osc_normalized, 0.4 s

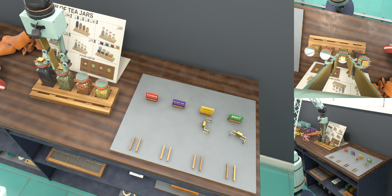R 617 171 990, 0 0 -100, -5 100 0, 36. Base. Camera 50 -351 1656, 60 15 -78, 29 -96 4

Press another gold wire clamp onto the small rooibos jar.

[0.003, -0.037, 0.131, 0.000, 0.000, 0.000, 0.59, 0.000, 0.000, 0.000]
